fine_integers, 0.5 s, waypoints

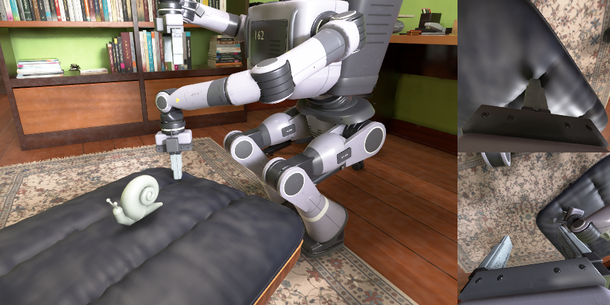R 449 -38 728, 0 0 -100, 0 100 0, 94. L 501 131 426, -1 9 -100, -92 38 4, 0. Camera 701 935 806, -38 -85 -36, -91 41 0
44892,-3773,72802,3,31396,3,9400,50073,13130,42563,-17206,25817,1213,0

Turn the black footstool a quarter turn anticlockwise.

44984,-3765,72757,-1,31414,-2,9400,50550,12776,41464,-17417,25752,962,0
